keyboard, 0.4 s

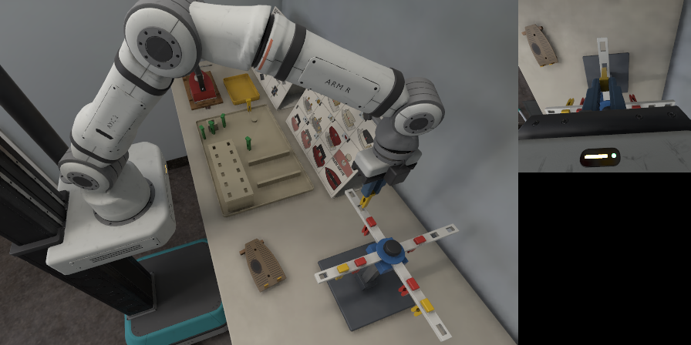R 225 505 346, -1 100 1, 95 1 32, 13. Base. Camera 811, -3 78 62, 100 4 0

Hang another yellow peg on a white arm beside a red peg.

> a1 f5 w1 l1 x13
